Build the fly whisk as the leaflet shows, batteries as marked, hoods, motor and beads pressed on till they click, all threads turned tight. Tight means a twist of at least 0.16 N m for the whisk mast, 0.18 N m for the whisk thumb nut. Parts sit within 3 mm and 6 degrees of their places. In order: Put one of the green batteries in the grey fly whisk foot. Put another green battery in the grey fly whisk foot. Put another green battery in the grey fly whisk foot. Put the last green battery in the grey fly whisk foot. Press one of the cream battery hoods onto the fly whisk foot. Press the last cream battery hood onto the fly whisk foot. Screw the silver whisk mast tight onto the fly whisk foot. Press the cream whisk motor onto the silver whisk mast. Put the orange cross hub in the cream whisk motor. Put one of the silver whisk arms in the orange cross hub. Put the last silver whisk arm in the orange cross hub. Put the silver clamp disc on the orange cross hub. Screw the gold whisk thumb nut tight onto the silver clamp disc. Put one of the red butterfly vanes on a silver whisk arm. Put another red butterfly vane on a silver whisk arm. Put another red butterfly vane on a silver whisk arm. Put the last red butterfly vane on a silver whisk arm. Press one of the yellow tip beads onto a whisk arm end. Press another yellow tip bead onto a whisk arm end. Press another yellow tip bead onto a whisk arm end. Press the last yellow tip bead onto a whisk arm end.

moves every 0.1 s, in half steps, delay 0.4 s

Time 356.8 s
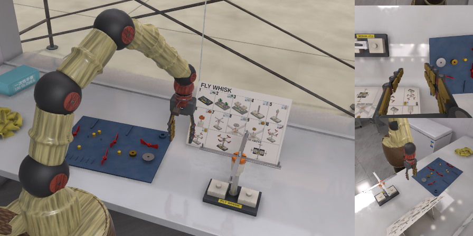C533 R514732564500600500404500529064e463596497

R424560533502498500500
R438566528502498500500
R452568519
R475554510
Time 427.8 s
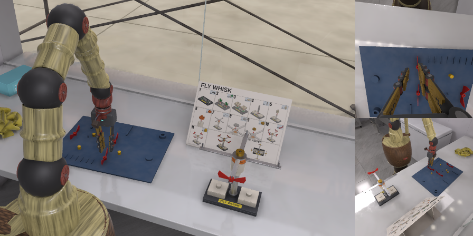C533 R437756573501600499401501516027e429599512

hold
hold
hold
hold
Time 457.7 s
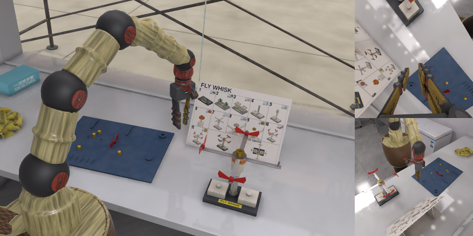C533 R513726581501600500416500446028e463600505

R404536532501532502500
R404538530501532502500
R402538530501532502500
R404538532502532500500
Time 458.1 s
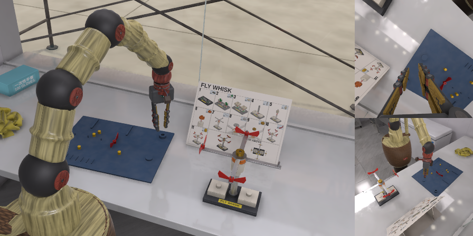C533 R492735588501600499405501468028e455601511

R404538532502532500500
R406538532501532502500
R406538530501532502500
R413540528501530502500
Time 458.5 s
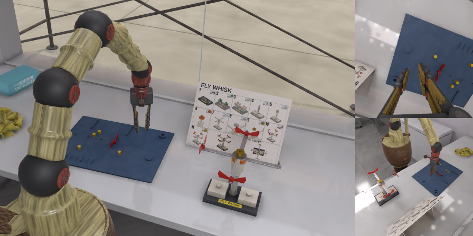C533 R472743595500600500400500491028e446604517

R424538525502526500500
R449532516500518502500
R471524509501510502500
R491512504
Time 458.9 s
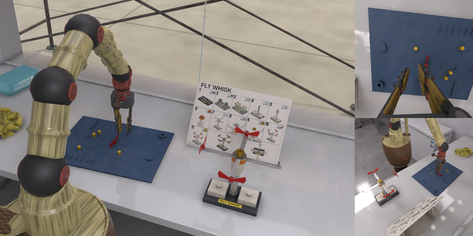C533 R451752602501600500401501514028e437610524

R497506497
hold
R501498496500500500500
hold
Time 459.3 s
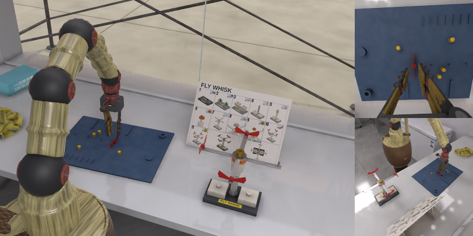C533 R441759606500600500403500526028e431615529

hold
hold
hold
R503496497
R505496497
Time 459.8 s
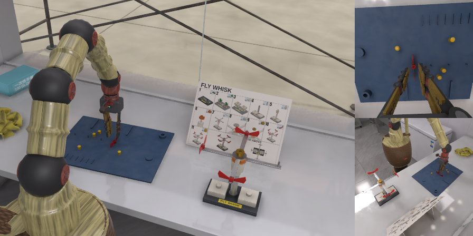C533 R441760606500600500403500526028e431616530

hold
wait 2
R501518496
R499538496
R499544496
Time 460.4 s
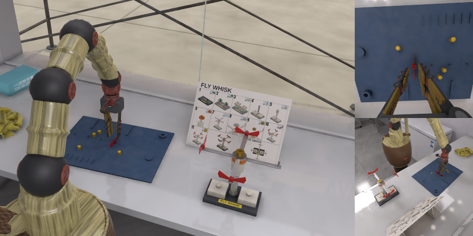C533 R442760606500600500403500526028e432616530

R500532500
R500518498
R501508496
hold
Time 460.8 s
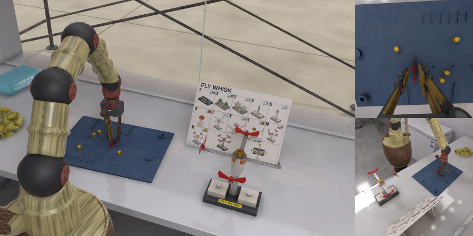C533 R442766605500600500403500526028e432619531

hold
R500496498500500500480
hold
hold
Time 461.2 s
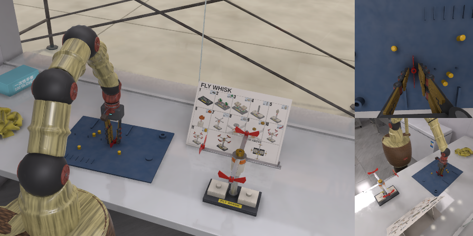C533 R442770605500600500403500526028e432622533

hold
hold
hold
hold
hold
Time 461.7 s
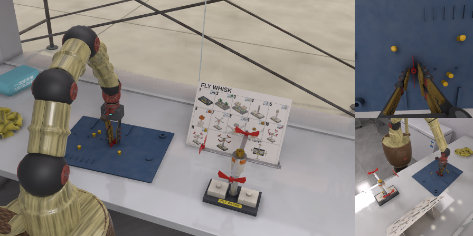C533 R442770605500600500403500526020e432622533

hold
hold
R501476496
R503452497
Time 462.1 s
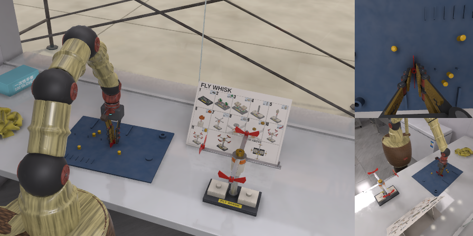C533 R442770605500600500403500526013e432622533

R506420493
R513400489
R525390483
R539392477
R553402468
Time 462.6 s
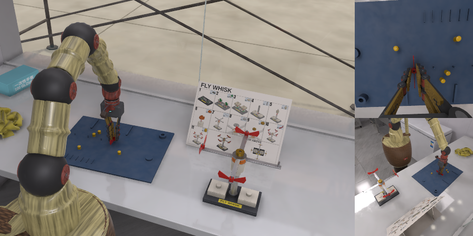C533 R442764605500600500403500526013e432619532

R565412460
R577428453498502500500
R587440447
R594454445
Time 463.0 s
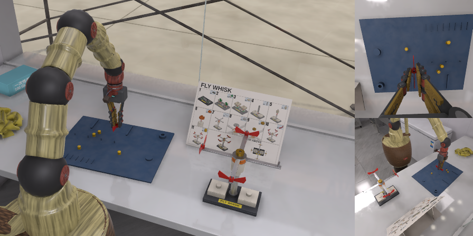C533 R448742602500600501403500526013e433606522

R596460443
R599466442498502500500
R599470440
R597470439499502498500
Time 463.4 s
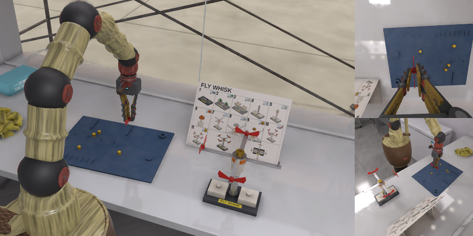C533 R464728592500600500404500526013e439596511

R597470441
R597470441500502498500
R599470442
R599470442
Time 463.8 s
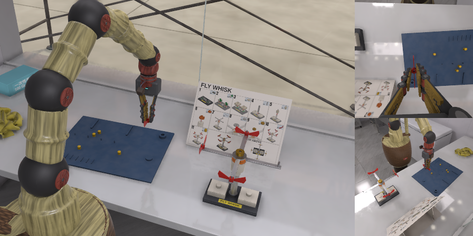C533 R484722581499600500404499527013e446592502

R597470441
R597470441499502498500
R596470443
R594470443
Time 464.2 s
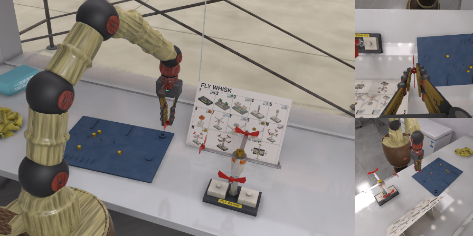C533 R505716569499600501404499528013e453589495

R594470443
R594468443498502500500
R594470443
R594470443499502498500
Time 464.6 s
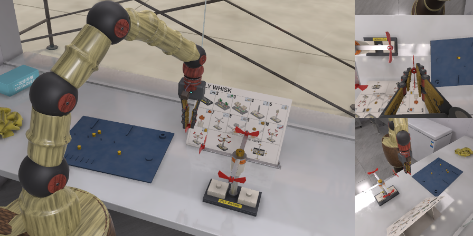C533 R525710557500600501404500529013e461589489

R592470442
R592468442
R592468444500502498500
R592468444
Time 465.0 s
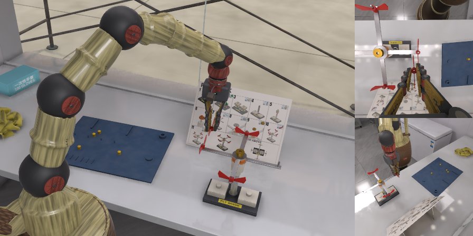C533 R546705545499600500405499530013e469590485

R592470442
R594474443499502498500
R594482443
R592498442
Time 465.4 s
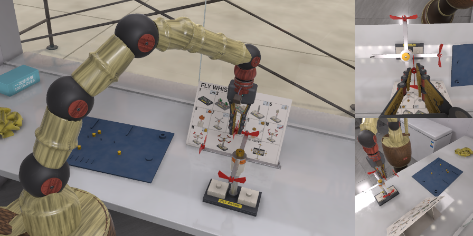C533 R566699533500600501405499531013e479594481

R589516446
R573544456500502498500
R551566467
R527564482
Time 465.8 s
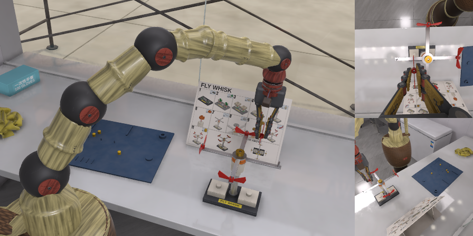C533 R587695521500600500405500532013e491600478

R508544494
R496524499
R494510501
hold
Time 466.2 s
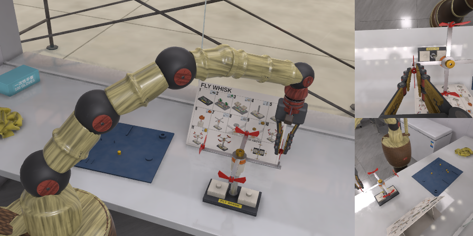C533 R601706513499600500405499533013e503612476

hold
hold
hold
hold
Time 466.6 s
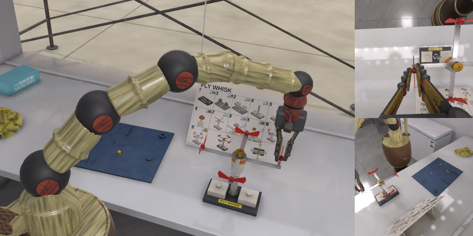C533 R602711513501600500405500533013e505614476

hold
R494496499
R492496500
R492496500
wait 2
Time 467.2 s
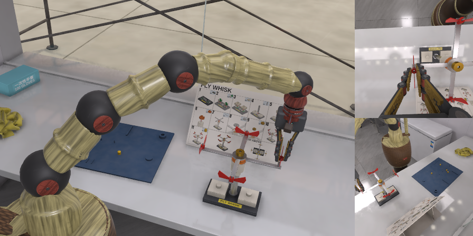C533 R602711513500600500405500533013e505615476

hold
R497504497
R497512497
R497514497500500502500
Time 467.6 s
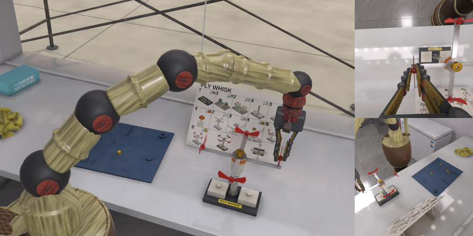C533 R601711513500600500405500533013e504614476

R498508500
hold
hold
hold
R497506497
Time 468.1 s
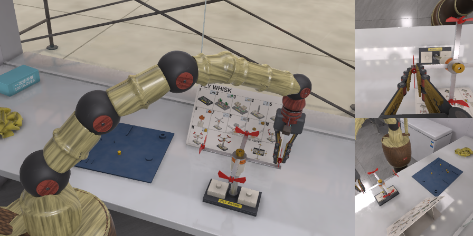C533 R601714513500600500405500532013e505615476

R497518497
R496522499
R498516500
hold
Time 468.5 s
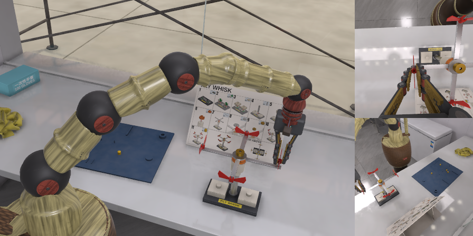C533 R601714513499600500405499533013e505616477

R497498497
hold
hold
R496496499500500498511
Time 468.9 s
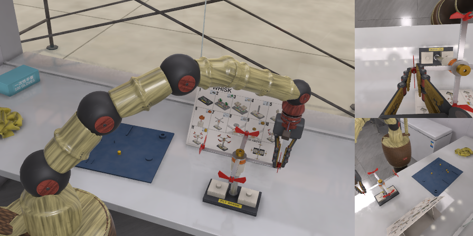C533 R601719513499600500405499533013e506617477

hold
hold
hold
hold
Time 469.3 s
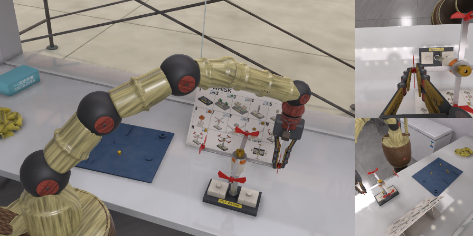C533 R601719513499600500405499533013e506617477

hold
hold
hold
R496474499
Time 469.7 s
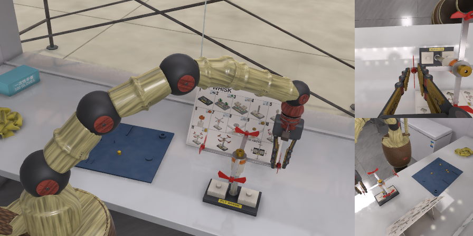C533 R601719513500600500405500533025e506617477

R496450499
R491424502
R478416505500500502503
R454416518
R431428530500498500500
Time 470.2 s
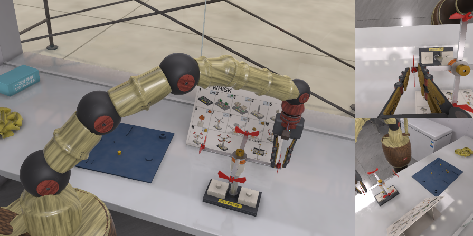C533 R601716513500600500405500532024e506616477

R409454542
R398476545
R396500547
R398512547500498502500
